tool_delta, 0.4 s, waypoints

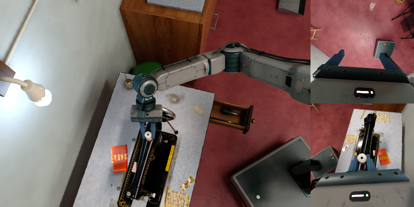R -116 1038 251, -2 77 -64, -100 0 2, 24. L 549 731 -651, 0 100 0, -49 0 87, 110. Camera 1395, -8 94 34, 100 9 0

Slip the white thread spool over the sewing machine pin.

R493500509500500500490 L500500500500500500500
